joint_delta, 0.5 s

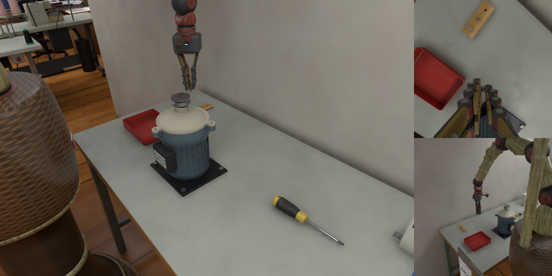R joints -13 32 35 77 -1 37 -40, 633 138 201, -1 -1 -100, 81 -59 0, 7. Torso joints 377. Base. Camera 278 -806 623, 33 76 -55, 90 -43 -5

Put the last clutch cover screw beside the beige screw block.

R448688437319508549783499 B500500500
